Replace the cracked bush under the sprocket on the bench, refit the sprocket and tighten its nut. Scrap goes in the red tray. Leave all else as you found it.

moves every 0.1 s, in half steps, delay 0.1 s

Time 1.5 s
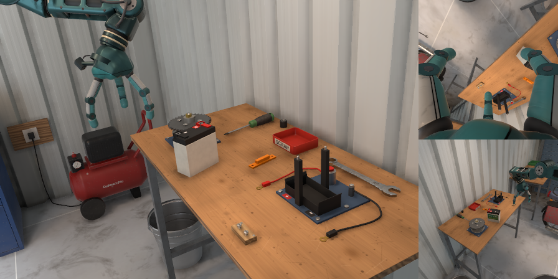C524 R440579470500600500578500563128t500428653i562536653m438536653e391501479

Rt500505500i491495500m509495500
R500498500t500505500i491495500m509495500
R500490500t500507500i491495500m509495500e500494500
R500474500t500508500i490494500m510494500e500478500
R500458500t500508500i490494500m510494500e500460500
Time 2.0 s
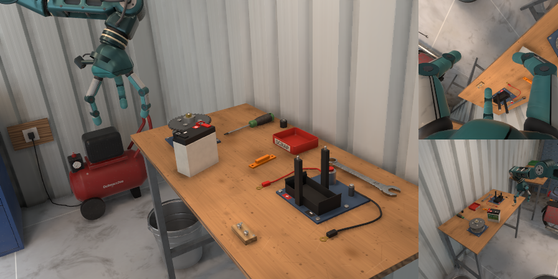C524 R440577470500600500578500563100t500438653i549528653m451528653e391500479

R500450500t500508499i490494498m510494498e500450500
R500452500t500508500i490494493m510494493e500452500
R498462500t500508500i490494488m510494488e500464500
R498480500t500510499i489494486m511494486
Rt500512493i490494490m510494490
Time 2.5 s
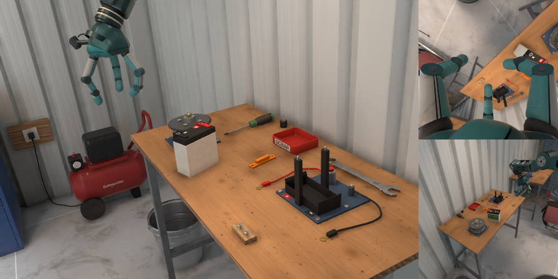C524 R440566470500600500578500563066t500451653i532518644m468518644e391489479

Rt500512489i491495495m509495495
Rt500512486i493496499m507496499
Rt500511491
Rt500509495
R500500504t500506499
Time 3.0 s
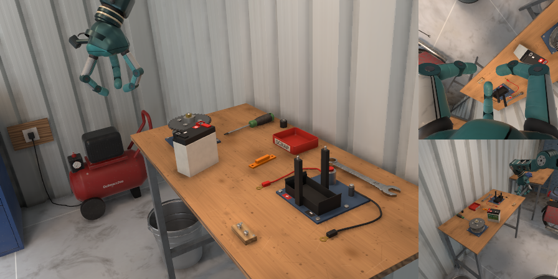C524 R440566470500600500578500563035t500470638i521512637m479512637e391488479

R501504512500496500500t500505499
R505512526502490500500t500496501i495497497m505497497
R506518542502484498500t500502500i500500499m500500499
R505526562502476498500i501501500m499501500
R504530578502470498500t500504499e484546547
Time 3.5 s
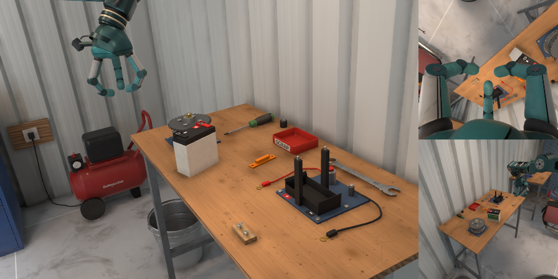C524 R441569476500600501572499569029t500474637i518511635m482511635e390492482

R498540592504466498500e477562553
R493542604504460496500e473568559
R483546613504454496500
R470550621504450498500
R456552626504448498500
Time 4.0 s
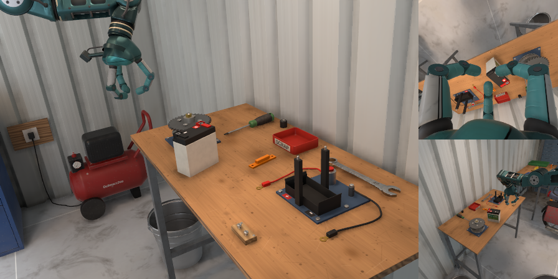C524 R438580503501600505543495590030t500477636i520512636m480512636e384508496

R442550627504446498500
R424550625504442498500
R412546616502440498500
R401544605500440498500
R394538591500442498500
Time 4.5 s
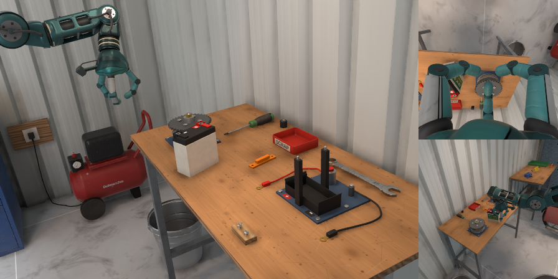C524 R420592535499600507492493599030t500477636i520512636m480512636e365529512

R386534577500442498500
R383528562500442498500
R384524549498446500500
R390518533498450498500
R397514521498452498500
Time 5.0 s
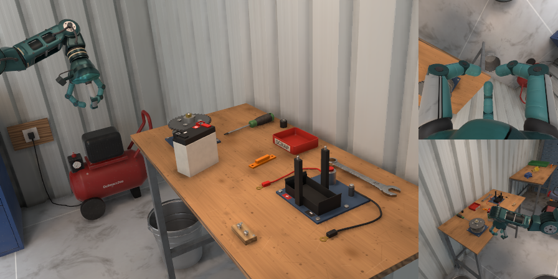C524 R390600552498600504444495582030t500477636i520512636m480512636e340547515

R407508510496458498500
R418504502496462500500
R428502497498466500500
R442502495498472498500
R454500494498478498500
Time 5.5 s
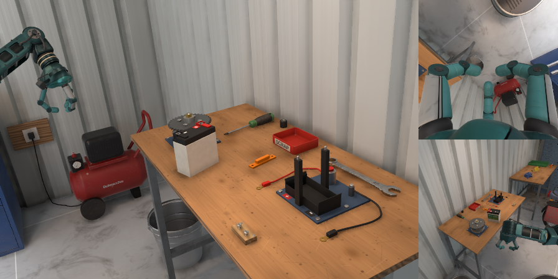C524 R367602554499600501418499557030t500477636i520512636m480512636e323557507

R468498494498486500500
R482500495498492500500
R492500498500496500500
hold
hold
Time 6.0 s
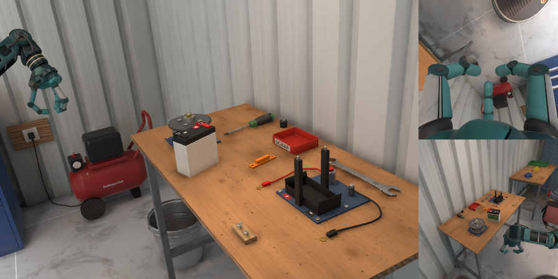C524 R361602553500600500413500548030t500477636i520512636m480512636e318560503

hold
R500500502
B500500499
B500500498
R498500500 B500500497
R498500500500498500500 B500500496
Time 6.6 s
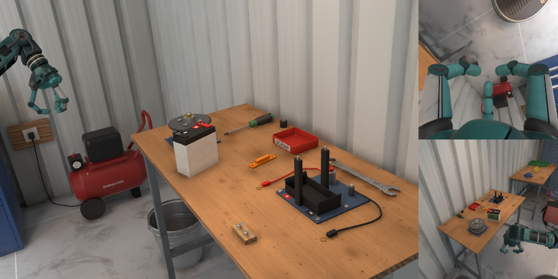C524 R361602553500600500413500549030t500477636i520512636m480512636e318559503

R498500502 B500500495
R496500504 B500500494
R494500506500498500500 B500500493
R494500506 B500500492
R492500506500498500500 B500500492
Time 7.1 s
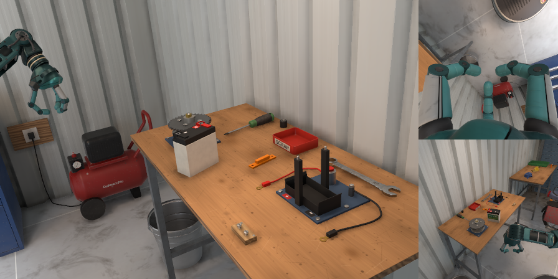C524 R362602552500600500413500549030t500477636i520512636m480512636e319559503

R492500506500498500500 B500500491
R490500508500496500500 B500500490
R490500510500496500500 B500500489
R490500510500496500500 B500500489
R487500511500496500500 B500500488
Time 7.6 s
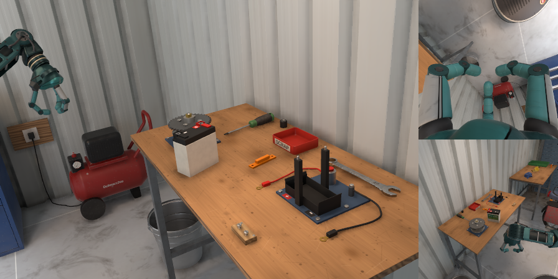C524 R363602551500600500413500550030t500477636i520512636m480512636e319559502

R485498511500496500500 B500500487
R485498511500496500500 B500500486
R485500511500494500500 B500500485
R483500513500494500500 B500500484
R481500515500494502500 B500500484
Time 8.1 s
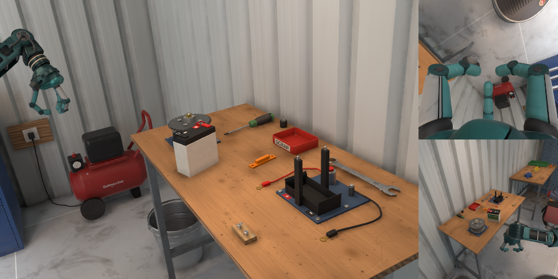C524 R363602551500600500414501550030t500477636i520512636m480512636e320559502

R481500515500494502500 B500500483
R481500517500494500500 B500500483
R481500517500494500500 B500500482
R479500517500494500500 B500500481
R477500517500492500500 B500500480
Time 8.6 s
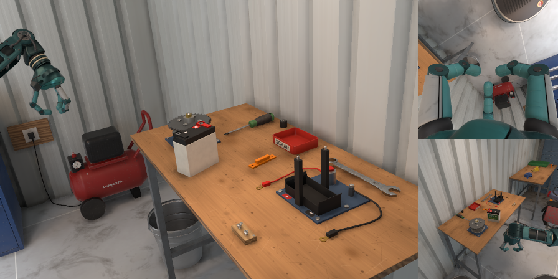C524 R364602551500600500414500551030t500477636i520512636m480512636e321559502

R477500517500492500500 B500500480
R477500519500492500500 B500500480
R475500519502492500500 B500500479
R475500521502492500500 B500500478
R475500521500492500500 B500500477
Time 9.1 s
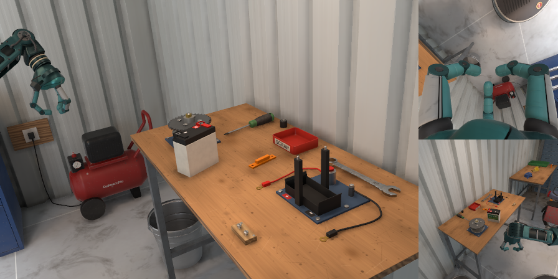C524 R364602550500600500414500551030t500477636i520512636m480512636e322559501

R475500521500492500500 B500500477
R473500521500492502500 B500500477
R473500523500492502500 B500500477
R473500525500490500500 B500500476
R473500523500490500500 B500500475
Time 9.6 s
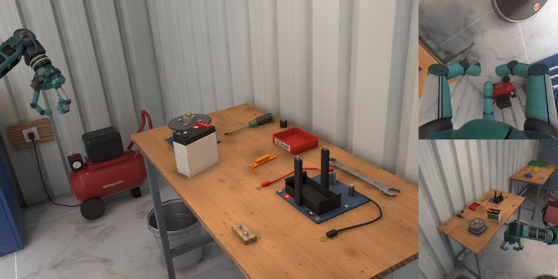C524 R365602550500600500415500552030t500477636i520512636m480512636e323558500

R471498523500490500500 B500500475
R471498525500490500500 B500500475
R471500525500490500500 B500500475
R471500525500490500500 B500500475
R469500525502490500500 B500500475
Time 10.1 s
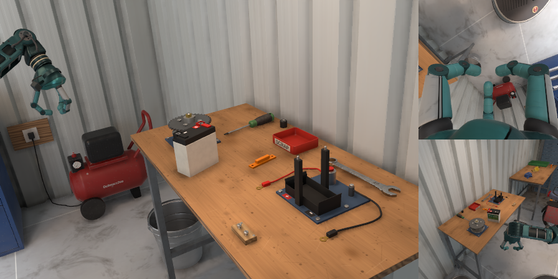C524 R365602549500600499415500552030t500477636i520512636m480512636e323558500

R469500527502490500500 B500500474
R469500525500490500500 B500500474
R471500525500490502500 B500500474
R471500525500490502500 B500500474
R469500527500490500500 B500500474
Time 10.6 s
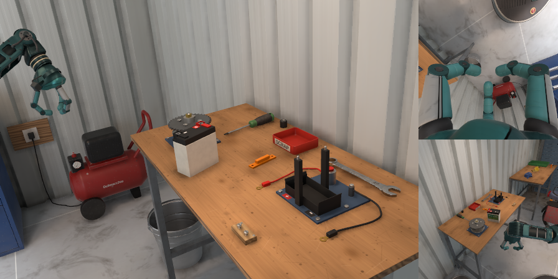C524 R365602549500600500415500552030t500477636i520512636m480512636e324557499

R469500527500490500500 B500500474
R469500527500490500500 B500500474
R469500527500490500500 B500500474
R469500527500490500500 B500500474
R471500525502490500500 B500500474
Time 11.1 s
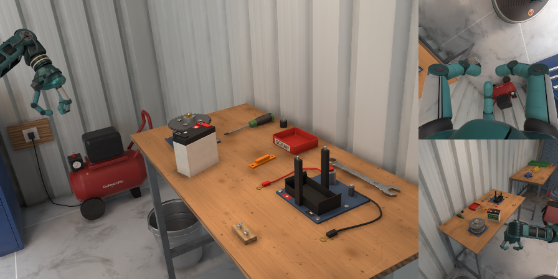C524 R365602549500600500415500553030t500477636i520512636m480512636e325556499

R469500525502490500500 B500500474
R469500527500490500500 B500500474
R469498527500490500500 B500500474
R469498527500490502500 B500500475
R469500527500490502500 B500500475
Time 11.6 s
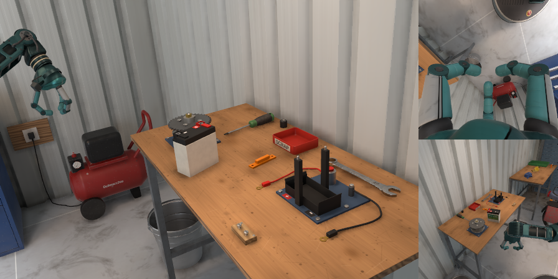C524 R366602549500600500415500553030t500477636i520512636m480512636e325556498

R471500525500490500500 B500500476
R471500525500490500500 B500500476
R471500525500490500500 B500500476
R471500525500490500500 B500500476
R471500525500490500500 B500500477
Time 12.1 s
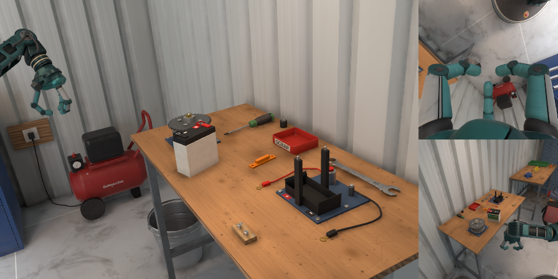C524 R365602549500600500415500553030t500477636i520512636m480512636e325555498

R473500525502492500500 B500500477
R473500523502492500500 B500500477
R473500523500490500500 B500500478
R473500523500490500500 B500500479
R473500523500492500500 B500500480
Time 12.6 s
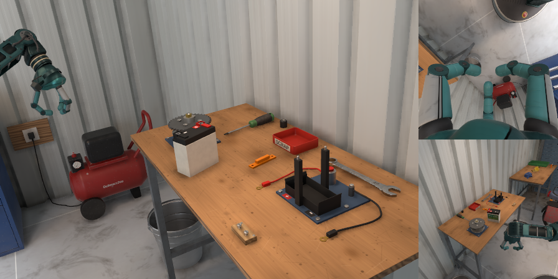C524 R365602549500600500415500552030t500477636i520512636m480512636e325554498

R475500521500492502500 B500500480
R475500521500492502500 B500500480
R477500519500492500500 B500500481
R477498519500492500500 B500500482
R477498519500492500500 B500500482
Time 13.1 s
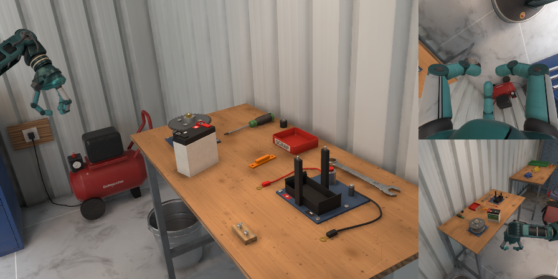C524 R365602549500600500415500552030t500477636i520512636m480512636e325553498

R477500519500492500500 B500500483
R477500517500494500500 B500500484
R479500517500494500500 B500500485
R481500517502494500500 B500500485
R481500515502494500500 B500500486
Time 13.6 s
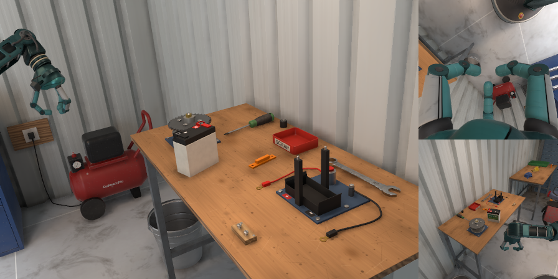C524 R365602550500600500415500552030t500477636i520512636m480512636e325552498

R481500515500494500500 B500500486
R483500513500494500500 B500500487
R485500513500494500500 B500500488
R483500513500494500500 B500500490
R485500513500496500500 B500500490
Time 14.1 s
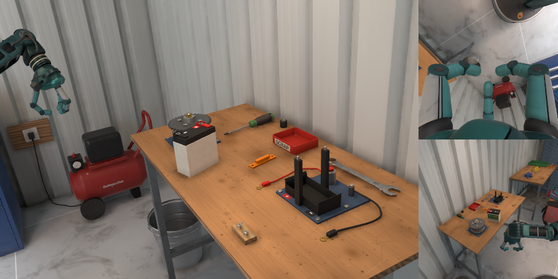C524 R364602550500600500414500551030t500477636i520512636m480512636e325552498

R487500511500496500500 B500500491
R488498509500496500500 B500500491
R488498509500496500500 B500500493
R490500508500496500500 B500500493
R492500508 B500500495
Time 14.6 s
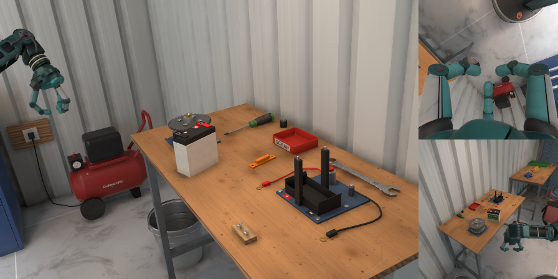C524 R364602551500600500414501551030t500477636i520512636m480512636e325551498

R492500506500498502500 B500500495
R492500506 B500500496
R494500504500498500500
R496500504 B500500498
R496500504500498500500
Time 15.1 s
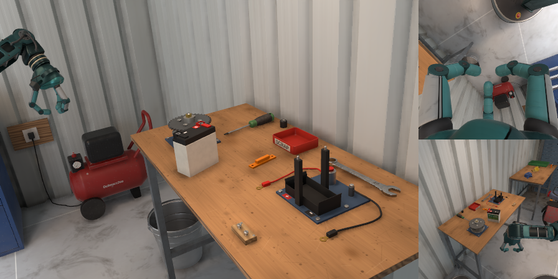C524 R363602551500600500414500550030t500477636i520512636m480512636e325551499

hold
R498500502
R498500502
hold
hold
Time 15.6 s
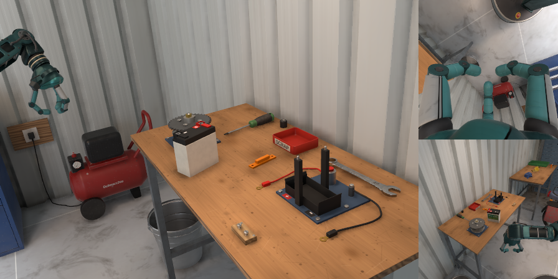C524 R362602552500600500413500550030t500477636i520512636m480512636e324551499

hold
B501500501
B505500502
B511500506
B517500510
B524500513
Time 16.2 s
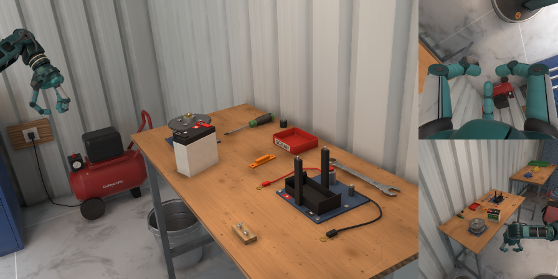C524 R364602551500600500413500549030t500477636i520512636m480512636e326551498

B530500516
B535501520
B540501523
R500500500 B546501524
B551501526
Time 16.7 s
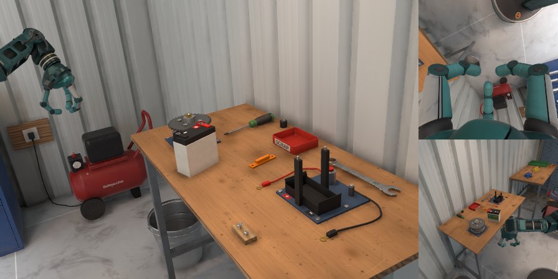C524 R374602549500600500410500543030t500477636i520512636m480512636e339551494

B556502530
B560502533
B563502533
B566502535
B569502537
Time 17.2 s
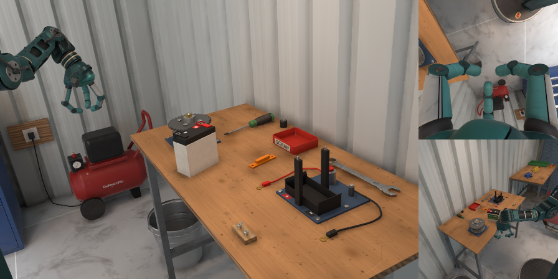C524 R393602547500600500405500532030t500477636i520512636m480512636e363551488

R498500502 B572503539
B573503539
B575503539
B576503539
B576503541
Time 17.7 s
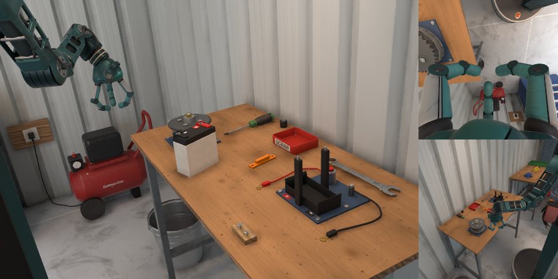C524 R415602547500600500402500518030t500477636i520512636m480512636e394551485

B575503540
B575503539
B574503539
B572503538
B569503537
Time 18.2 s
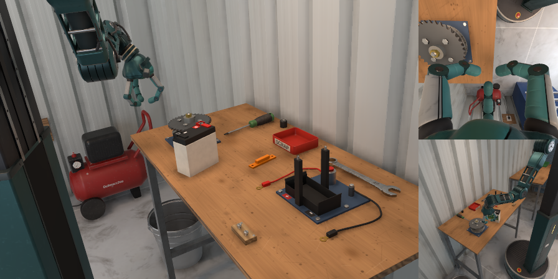C524 R438602551500600500400500504030t500477636i520512636m480512636e426551487

B566503534
B563502532
R498500500 B560502530
B556502529
B551502528
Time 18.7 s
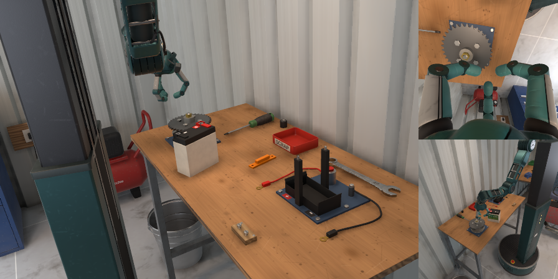C524 R458602557500600500400500491030t500477636i520512636m480512636e455551492

B545501524
R498500500 B541501521
B536501518
B530501516
B524501512
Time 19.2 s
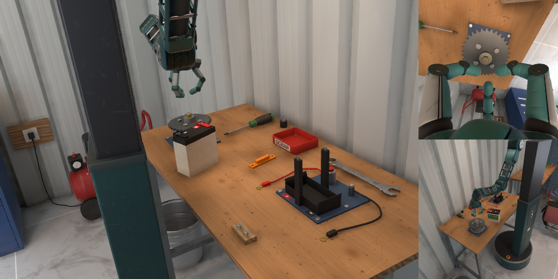C524 R470602562500600500402500482030t500477636i520512636m480512636e473551497

B517501508
B511501505
B505501503
hold
hold
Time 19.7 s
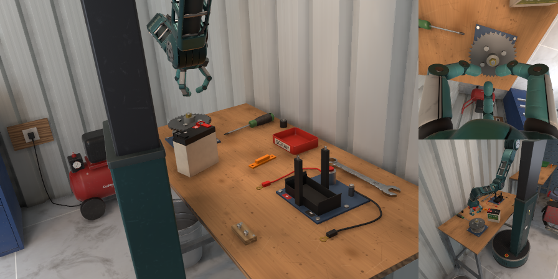C524 R474602564500600500402500481030t500477636i520512636m480512636e480551500

R490516500500506500500 B500500500
R484532501500514500500
R482538503500522500500
R484536503502524500500
R488528501502520500500
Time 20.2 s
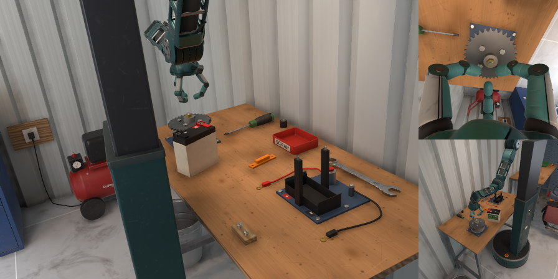C524 R471608565500600500400500492030t500477636i520512636m480512636e479549502

R494520500500516500500
hold
R502502500
hold
hold
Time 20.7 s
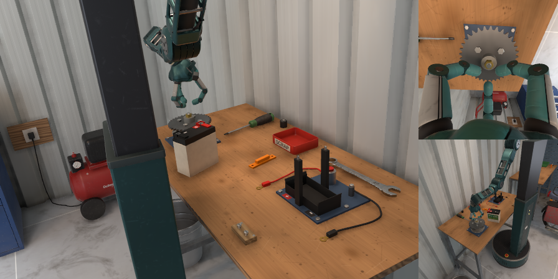C524 R470612565500600500400500501030t500477636i520512636m480512636e477547504

hold
hold
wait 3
R498518500500502500500t500501500i499499500m501499500
R496536500500504500500t500504498i495497498m505497498
R498540498500506500500t500501500i499499500m501499500
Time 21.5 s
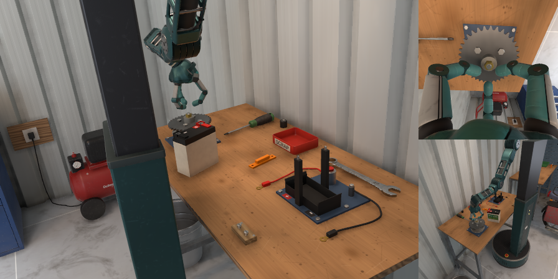C524 R470614565500600500400500502029t500477636i520511636m480511636e477547504

R500536498t500504499i495497498m505497498
R500528500502504500500t500499501i501501501m499501501
R500522500502504500500
R500512500500504500500
hold
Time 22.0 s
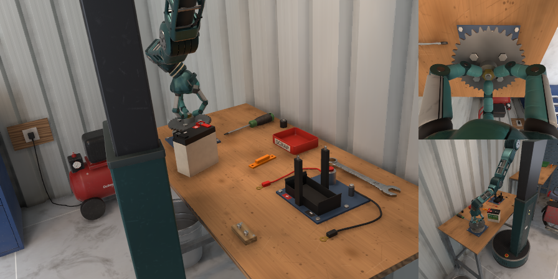C524 R470622564500600500400500506025t500479636i518510636m482510636e476545507

hold
hold
R500500500500498500500t500503500i498499500m502499500
R500500500500496500500t500505500i496498500m504498500
R500500500500486500500t500505500
R500500500500468500500t500504500i496498500m504498500
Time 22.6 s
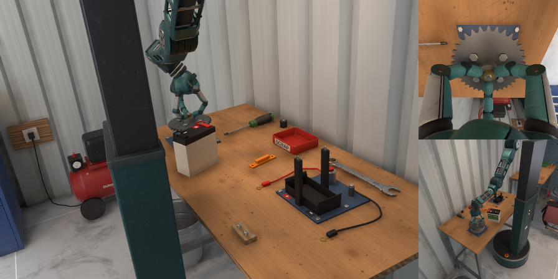C524 R470622565500600500400500505022t500481636i517510636m483510636e476544507

R500500500500436500500t500500499i499500500m501500500
R500500500500406500500t500501498i497498498m503498498
R500500498500390500500t500503497i494497496m505497496
R500500498500386500500
R500500500502386500500t500505498i494496496m506497497
